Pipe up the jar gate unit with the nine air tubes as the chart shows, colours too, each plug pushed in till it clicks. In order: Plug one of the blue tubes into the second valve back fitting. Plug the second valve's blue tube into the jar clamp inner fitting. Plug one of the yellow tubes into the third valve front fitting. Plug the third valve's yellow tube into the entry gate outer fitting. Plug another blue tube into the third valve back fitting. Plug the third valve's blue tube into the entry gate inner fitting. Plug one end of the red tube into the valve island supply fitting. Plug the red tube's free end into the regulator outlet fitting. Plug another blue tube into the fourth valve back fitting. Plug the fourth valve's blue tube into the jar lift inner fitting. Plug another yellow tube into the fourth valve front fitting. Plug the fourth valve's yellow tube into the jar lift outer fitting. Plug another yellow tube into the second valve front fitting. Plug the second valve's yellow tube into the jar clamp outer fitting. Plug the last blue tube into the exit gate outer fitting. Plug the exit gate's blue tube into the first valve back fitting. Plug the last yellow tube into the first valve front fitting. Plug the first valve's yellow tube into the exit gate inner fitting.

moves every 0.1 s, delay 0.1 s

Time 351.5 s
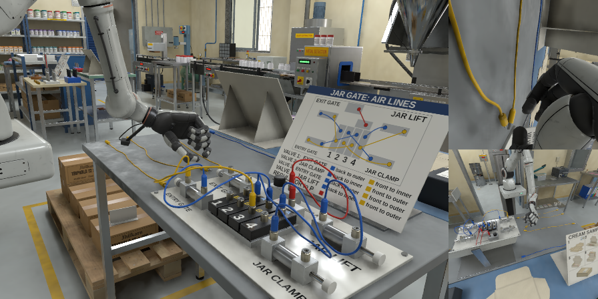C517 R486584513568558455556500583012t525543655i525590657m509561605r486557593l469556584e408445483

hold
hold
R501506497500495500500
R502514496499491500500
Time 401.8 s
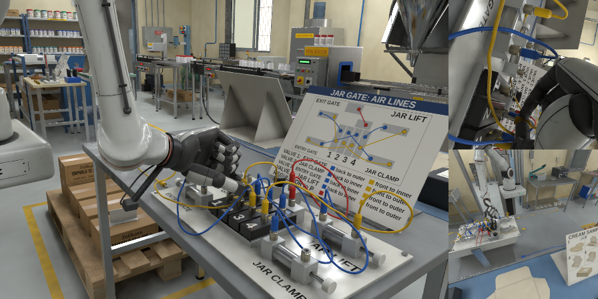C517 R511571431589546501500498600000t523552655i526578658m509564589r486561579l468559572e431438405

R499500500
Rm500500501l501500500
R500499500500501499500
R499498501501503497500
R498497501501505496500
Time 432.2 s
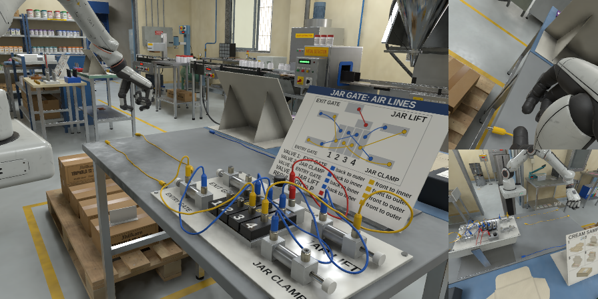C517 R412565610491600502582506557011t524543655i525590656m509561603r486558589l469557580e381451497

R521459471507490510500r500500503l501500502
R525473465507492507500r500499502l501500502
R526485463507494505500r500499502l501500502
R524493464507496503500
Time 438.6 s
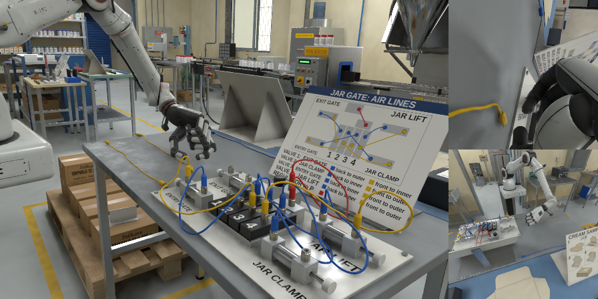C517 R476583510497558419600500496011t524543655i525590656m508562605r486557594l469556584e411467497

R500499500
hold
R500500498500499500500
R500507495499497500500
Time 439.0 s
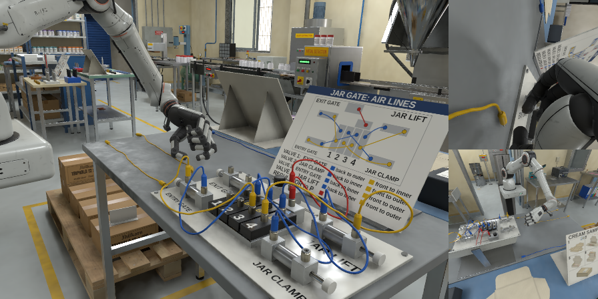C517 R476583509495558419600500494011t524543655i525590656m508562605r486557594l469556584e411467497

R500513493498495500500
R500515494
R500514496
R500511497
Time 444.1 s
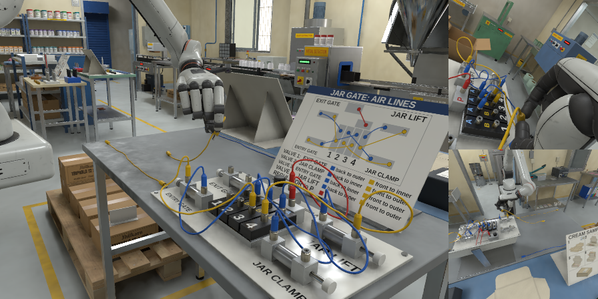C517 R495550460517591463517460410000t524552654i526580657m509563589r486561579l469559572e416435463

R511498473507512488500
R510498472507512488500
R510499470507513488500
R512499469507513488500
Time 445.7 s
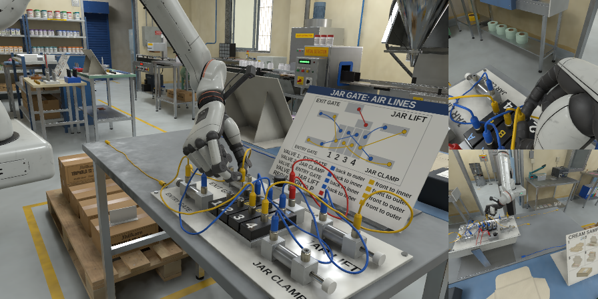C517 R509567429550582472451500413000t524552654i526580657m509563589r486561579l469559572e429438451

Rt501511495i502488494
Ri502489494m500500499r500501499
R499499500m500500501l501499501
hold
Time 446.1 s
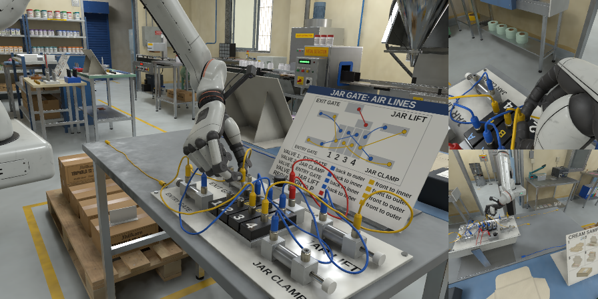C517 R509567429550582473451500413000t524552655i526580657m509564587r485562578l468560571e429438450

Rm500500502r500499501
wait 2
R497507500499500498500
R496514500499500497500
R497515500499500498500t502512494i502488493
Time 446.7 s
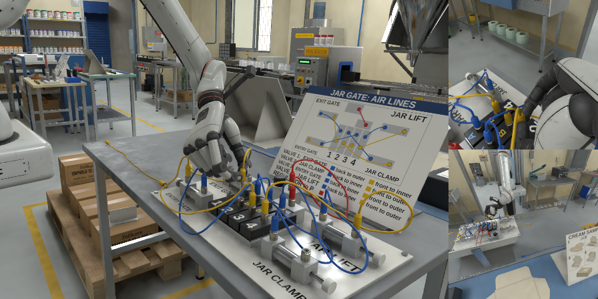C517 R509568429550582472451500413000t524552655i526580657m509564589r486561579l469559572e429439451

R499510500
R499505500t502511494
Rt502511495i502489494
hold
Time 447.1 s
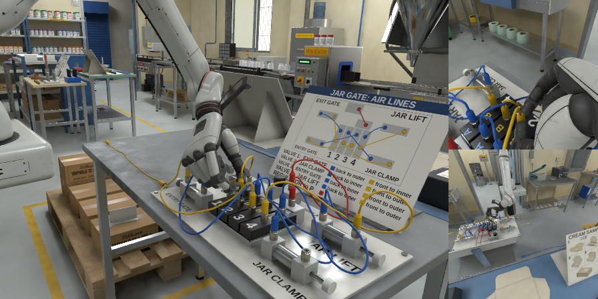C517 R508573429552580471451500413000t524552655i526580657m509564589r486561579l469559572e432442453

hold
R500499498
hold
R500501499
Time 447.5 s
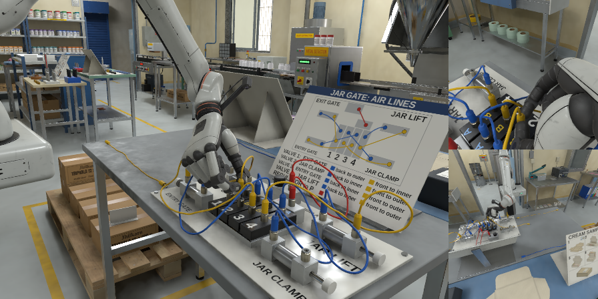C517 R509573429552581471451500413000t524552655i526580657m509564589r486561579l469559572e432442453

hold
hold
R499500499
hold
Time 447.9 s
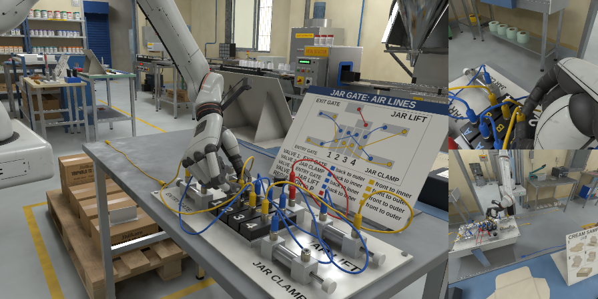C517 R509574429552581471451500413000t524552655i526580657m509564589r486561579l469559572e432442453

hold
R499500499
R499501500
R499502500
R499503499t502512494i502488493
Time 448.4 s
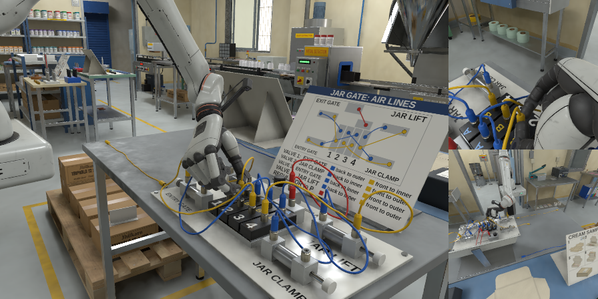C517 R509574429552581471451500413000t524552655i526580657m509564589r486561579l469559572e432442453

Rt502514493i503486492
Rt503517491i504483490
Rt503519490i504481489
Rt503521489i501480487
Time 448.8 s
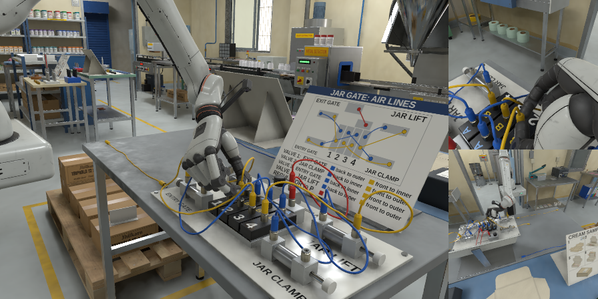C517 R509575429552581471451500413000t525552654i530580657m509564589r486561579l469559572e433443453

Rt503524487i498479486
Ri504477486
hold
hold
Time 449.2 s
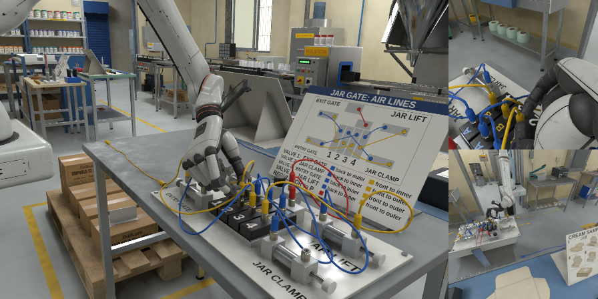C517 R509575429552581471451500413000t524552655i526579657m509564589r486561579l469559572e433443453

R498501499
R497502498
R497503498
R497504499
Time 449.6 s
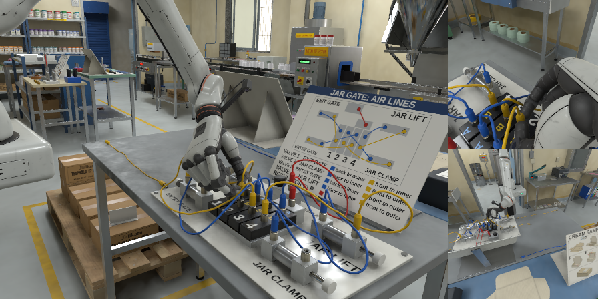C517 R509575429552580471452500413000t525552655i526579657m509564589r486561579l469559572e433443453

hold
hold
hold
hold
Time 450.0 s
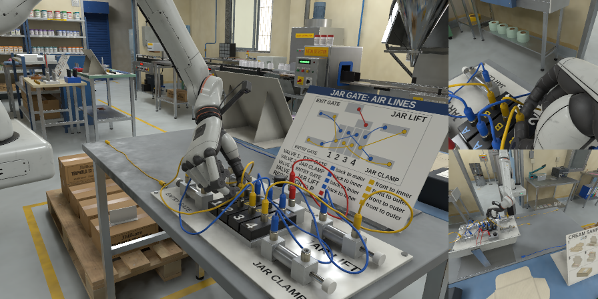C517 R508576429552580471452500413000t525552655i526579657m509564589r486561579l469559572e433443453

R498502499
R498503499
R498506499
R498510499
R498512499
R498513499
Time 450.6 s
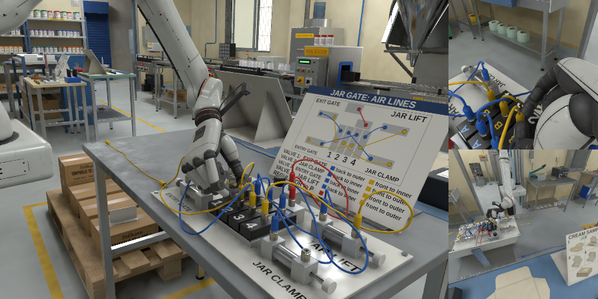C517 R508577429552580471452500413000t525552655i526579657m509564589r486561579l469559572e434444453

R498511499
hold
R498510499
hold
hold
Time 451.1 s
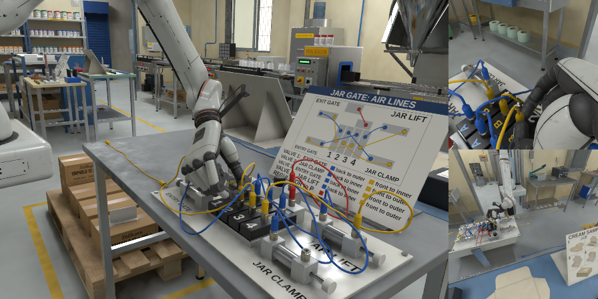C517 R508578429553580471452500412000t526552655i526579656m509564589r486561579l469559572e434445454

R498507499t501522488i504480488m500499501r499500501l501499501
R499504499t500511494i502492494m500497505r499500504l501498505
R499503499501500500500t498497499i499505499m500500510r500497511l501497509
R499500499t498492501i498510500m500499514r500496511l501497509
R498496499t498490501i498511501m500500511r500498508l500499503
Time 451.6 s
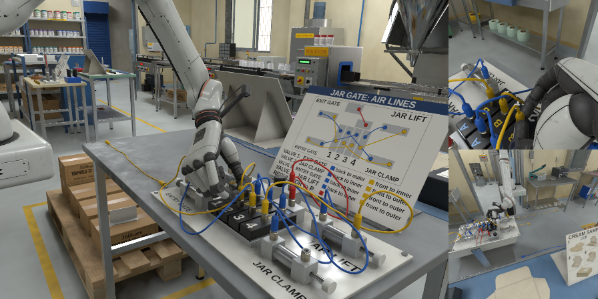C517 R508578429552581472452501412000t525551654i526581655m509563597r486559587l469556579e434444454

R499490500t499493501m500499505r500499504l501500502
R500480501t500498500i500502501m500500502r500500503l501500503
R503471501500499500500t500501500l501500503
R509463501500492500500i500499500
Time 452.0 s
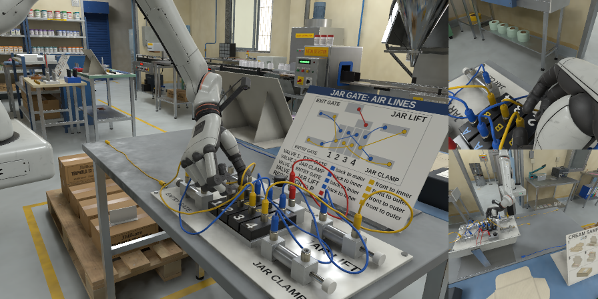C517 R508572429553580472452501412013t524542655i525591657m509562605r486557594l470555584e432442453

R514460501499485500500
R513462505499483500500
R509468511500482500500
R502477518500482499500
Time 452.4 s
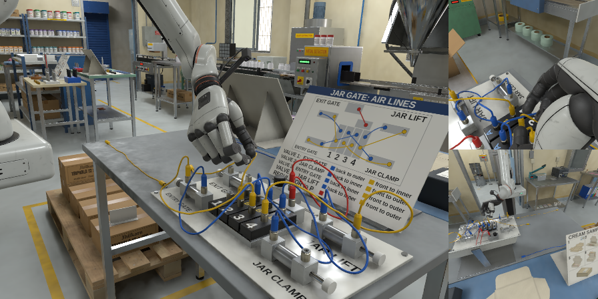C517 R514556432557581484472500404011t524544655i525590657m509562605r486557594l470556584e422431447

R496485524499482499500
R491492526499481499500
R489496525500481499500
R488499524500482500500
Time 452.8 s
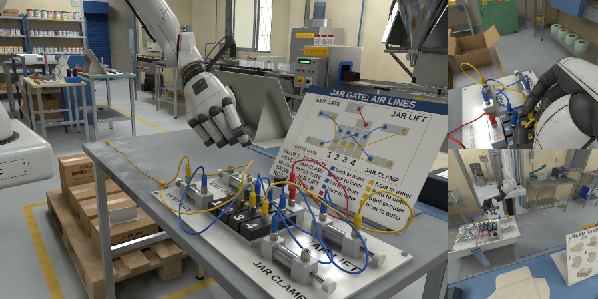C517 R513551443559580500500500400011t524544655i525590657m509562605r486557594l470556584e412425445

R488500523500482500500
R489500521501482500500
R488501521501481500500
R489502520500481500500
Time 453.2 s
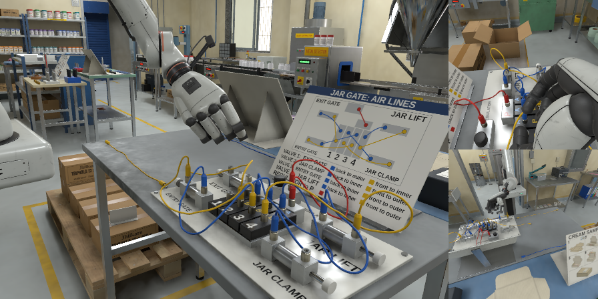C517 R508551454557581516528500404011t524544655i525590657m509562605r486557594l470556584e405421443

R489501520500482500500
R489501520501482500500
R490501520501481500500
R490501519500481500500
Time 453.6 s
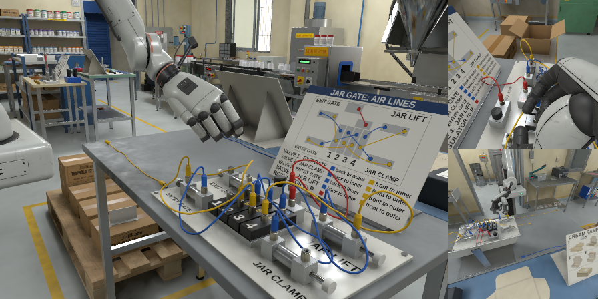C517 R504552465550581531553499415011t524544655i525590657m509562605r486557594l470556584e400419441

R491501519501482500500
R490501519501481500500
R491501519501481500500
R491501519500482500500
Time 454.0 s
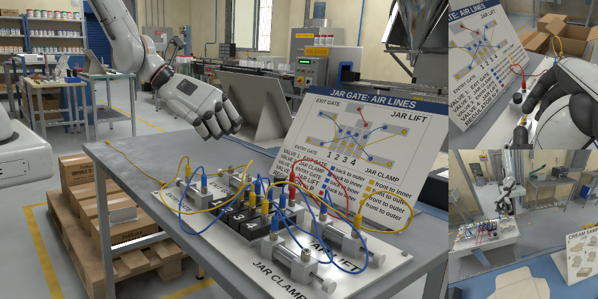C517 R499553474539581543575499434011t524544655i525590657m509562605r486557594l470556584e397417439

R491501519500483500500
R491502518501483500500
R491503517501483500500
R491505516501484500500
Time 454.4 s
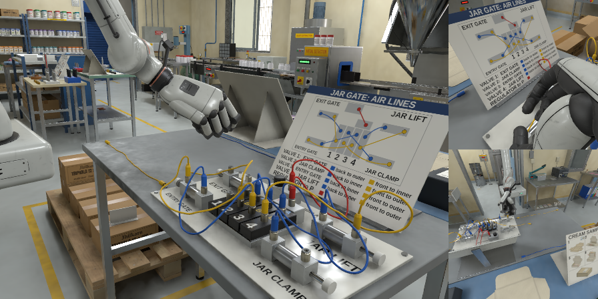C517 R495554484526581552590499456011t524544655i525590657m509562605r486557594l470556584e397417437

R491505516501484500500
R490507517501484500500
R489509517501483500500
R489511517501483501500
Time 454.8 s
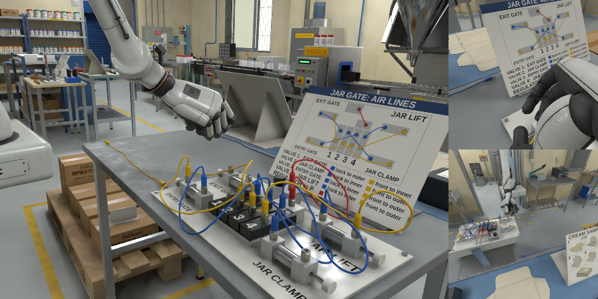C517 R489557492513582556598499479011t524544655i525590657m509562605r486557594l470556584e400418437

R488513517500482501500
R487517516500481500500
R486520516501481500500
R485523514501482501500
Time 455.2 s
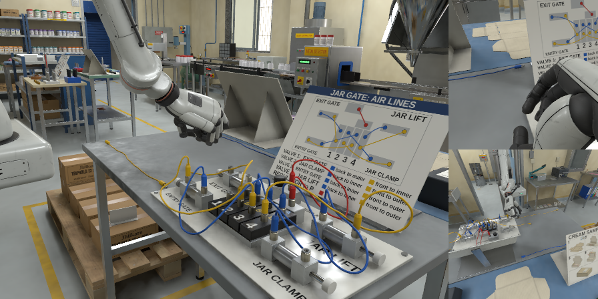C517 R483564499497582557600499507011t524544655i525590657m509562605r486557594l470556584e408421439

R485525513501482500500
R483530512501481500500
R483532511501482501500
R484530510501487501500
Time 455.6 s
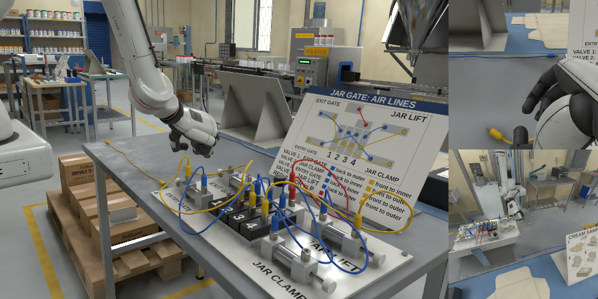C517 R475576505480582554594500535011t524544655i525590657m509562605r486557594l470556584e421429442

R487524508501492500500
R491514504
hold
hold
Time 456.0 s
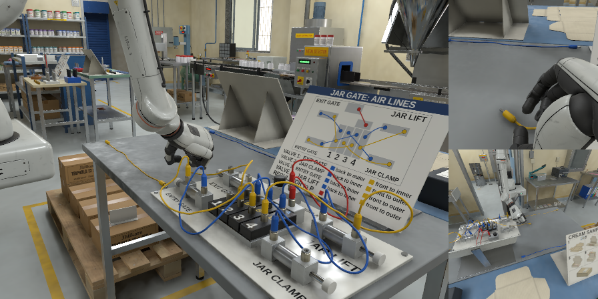C517 R470585508474582552589500545011t524544655i525590657m509562605r486557594l470556584e429437446

R500499499500500500500
hold
hold
R500501504500506500500
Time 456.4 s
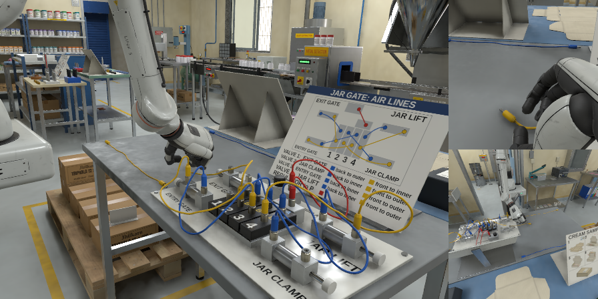C517 R470585508474582552589500545011t524544655i525590657m509562605r486557594l470556584e429437446

R499503509500512500500
R498505510500513500500
R498505510500514500500
R499505510500514500500
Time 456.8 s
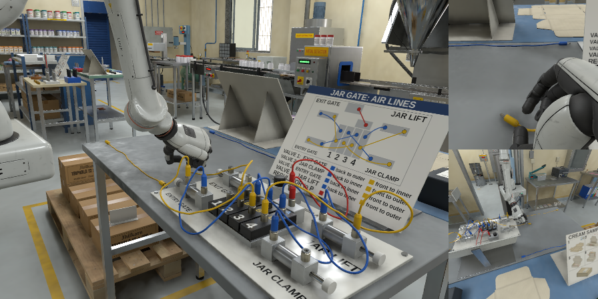C517 R471586512482581555595500530011t524544655i525590657m509562605r486557594l470556584e428437450

R498505510499514500500
R498505510499514500500
R499505510500513500500
R500508509500508500500
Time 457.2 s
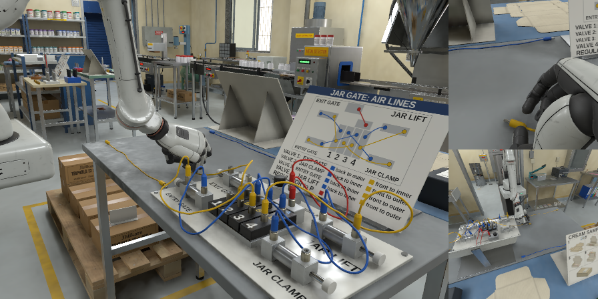C517 R471589517494582557600501509011t524544655i525590657m509562605r486557594l470556584e424438459

R500512508
R500511504500501499500
R499507500
R499504499
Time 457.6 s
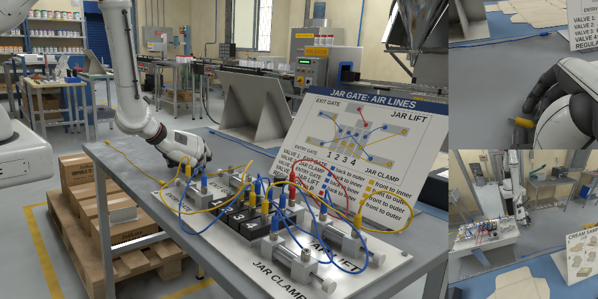C517 R472593519497582557600501504011t524544655i525590657m509562605r486557594l470556584e425442465

R500503499
hold
hold
hold
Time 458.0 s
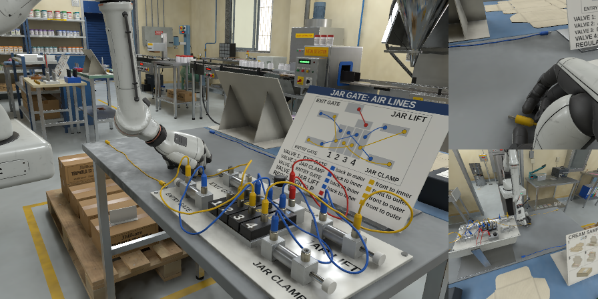C517 R472594519497582557600501504011t525544655i525590656m509562605r486557594l470556584e426443465

Rt500501500i500497500
Rt500504500i501495500
R499500500
Ri500495500
Rt499503500i500495500
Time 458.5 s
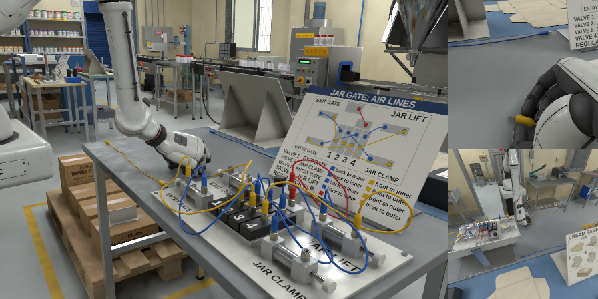C517 R472594519497582557600501504005t525547654i526585656m509562605r486557594l470556584e425443466

Ri500495500
Rt499503500i500495500
Rt500503500i501495500
Rt499499500i500499500
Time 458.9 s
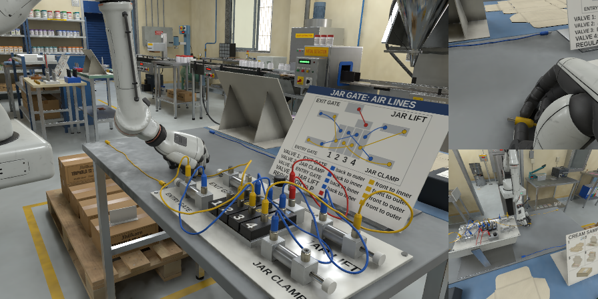C517 R472594520497582557600501504000t525549655i526580657m509562605r486557594l470556584e425443466

Rt501508496i502491495m500500498r500500498l500500499
Rt501517492i503483490m500499495r500500496l501500496
Rt502520490i504481488r500500496l501501496
R500499499t502519491i504483490m500500495r500500496l501501496
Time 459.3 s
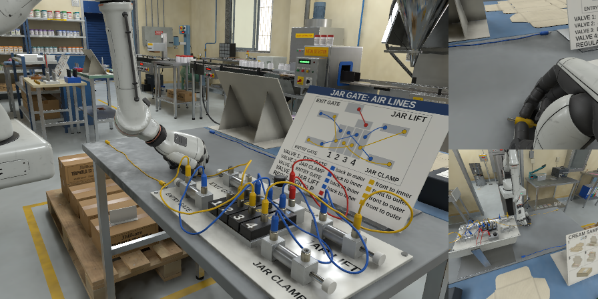C517 R472594520497582557600501504000t525551654i526578656m509561602r486557591l470556582e425443466

R503496500t502517492i503485491m500500495r500500496l501501497
R507490501t501513495i502488494r500500496l501501497
R513479502500499498500t501511495i502490495m500500496r500501496l500501497
R520470503501499495500m500500496r500501496l500501497
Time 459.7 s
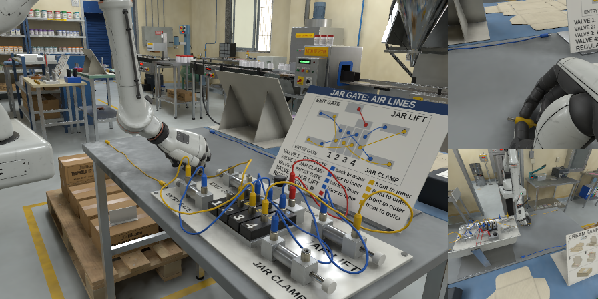C517 R474592520497582557600500504000t525551654i526578656m509561596r486557587l470557577e425442465

R525463505501498491500t501512494i502489494m500500496r500501496l500501497
R528458505500497488500t501511495i502490495m500501496r500501496l500501497
R529456501499497488500t501512495i502489494
R528457497498498487500t502514493i503487492m500502498r499502498
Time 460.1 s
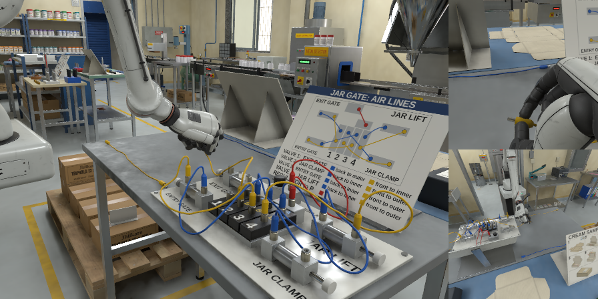C517 R486575522507582557599486508000t525551654i526578656m510562591r486558582l469559573e420435458

R527456491497498487500t501514494i502487493m500502498r499502498l500501499
R524457485497498487500t501514493
R522458478496499486500r500502498
R520461473494500487500
